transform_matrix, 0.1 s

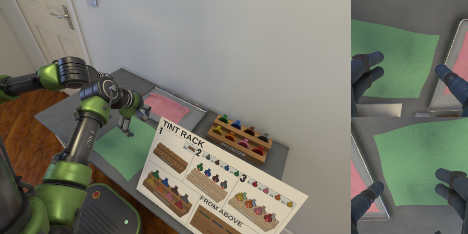R 350 -126 152, 15 0 -99, -98 13 -15, 69, tips 0 -44 145, 12 43 147, -12 43 147. L 365 20 146, 14 -3 -99, 99 6 14, 70, tips 0 44 145, 12 -43 147, -12 -43 147. Base. Camera 50 -463 661, 60 35 -72, 56 -82 7
right matrix: -0.127 -0.980 0.153 0.350 -0.992 0.128 -0.003 -0.126 -0.017 -0.152 -0.988 0.152; gripper: 0.069; thumb: 0.000 -0.044 0.145; index: 0.012 0.043 0.147; middle: -0.012 0.043 0.147
left matrix: -0.054 0.989 0.141 0.365 0.998 0.058 -0.028 0.020 -0.036 0.139 -0.990 0.146; gripper: 0.070; thumb: 0.000 0.044 0.145; index: 0.012 -0.043 0.147; middle: -0.012 -0.043 0.147
base: 0.000 0.000 0.000

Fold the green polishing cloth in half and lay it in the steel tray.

right matrix: -0.142 -0.980 0.137 0.335 -0.990 0.142 -0.007 -0.137 -0.013 -0.137 -0.991 0.153
left matrix: -0.059 0.989 0.134 0.341 0.998 0.060 -0.009 0.011 -0.017 0.133 -0.991 0.152; gripper: 0.069; thumb: 0.000 0.043 0.145; middle: -0.012 -0.042 0.147
